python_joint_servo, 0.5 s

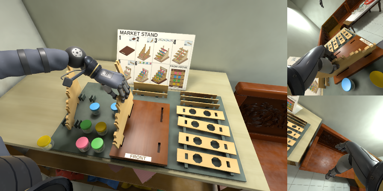R joints 39 118 -22 115 110 -63 14, 399 -457 1147, 0 0 -100, 100 0 0, 96, tips 15 -12 123, 21 106 124, 4 106 125, -13 107 122, -28 104 102. L joints 114 76 -126 108 -39 50 104, 449 261 951, 7 -22 -97, -15 96 -23, 4, tips 15 -36 125, 20 -55 126, 4 -55 125, -12 -54 121, -28 -53 108. Torso joints 661. Base. Head 22 46. Camera 125 30 1374, 64 26 -72, 38 -93 0
right.servo_j([0.680, 2.052, -0.379, 2.001, 1.913, -1.091, 0.244])
right.gripper.move(0.096)
right.move_thumb(0.015, -0.012, 0.123)
right.move_index(0.021, 0.106, 0.124)
right.move_middle(0.004, 0.106, 0.125)
right.move_ring(-0.013, 0.107, 0.122)
right.move_little(-0.028, 0.104, 0.102)
left.servo_j([1.991, 1.319, -2.200, 1.880, -0.680, 0.878, 1.822])
left.gripper.move(0.004)
left.move_thumb(0.015, -0.036, 0.125)
left.move_index(0.020, -0.055, 0.126)
left.move_middle(0.004, -0.055, 0.125)
left.move_ring(-0.012, -0.054, 0.121)
left.move_little(-0.028, -0.053, 0.108)
torso.move(0.661)
base.move(0.000, 0.000, 0.000)
head.move(0.385, 0.803)

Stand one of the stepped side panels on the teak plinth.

right.servo_j([0.681, 2.052, -0.380, 2.002, 1.913, -1.091, 0.244])
left.servo_j([1.970, 1.313, -2.197, 1.875, -0.665, 0.863, 1.798])
left.gripper.move(0.000)
left.move_thumb(0.015, -0.055, 0.118)
left.move_index(0.020, -0.042, 0.121)
left.move_middle(0.004, -0.050, 0.122)
left.move_ring(-0.013, -0.053, 0.121)
left.move_little(-0.028, -0.053, 0.109)
